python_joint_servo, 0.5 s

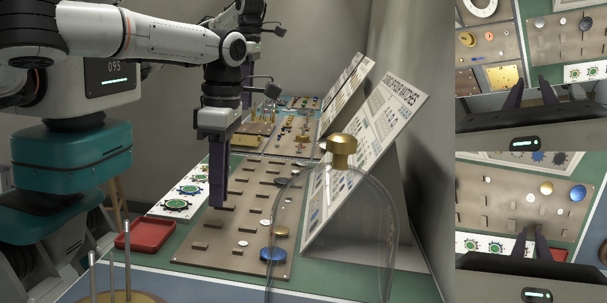R joints 113 36 -106 102 -72 84 -123, 449 -153 47, 0 0 -100, 8 -100 0, 21. L joints 124 63 -98 114 114 -104 58, 370 291 143, 0 0 -100, 9 -100 0, 40. Torso joints 267. Base. Camera 675 -837 332, -29 92 -27, 95 31 4
right.servo_j([1.966, 0.636, -1.850, 1.781, -1.265, 1.469, -2.139])
right.gripper.move(0.021)
left.servo_j([2.169, 1.106, -1.710, 1.992, 1.983, -1.822, 1.005])
left.gripper.move(0.040)
torso.move(0.267)
base.move(0.000, 0.000, 0.000)

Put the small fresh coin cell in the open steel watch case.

right.servo_j([1.936, 0.676, -1.882, 1.540, -1.288, 1.505, -2.414])
left.servo_j([2.169, 1.107, -1.710, 1.993, 1.982, -1.822, 1.005])
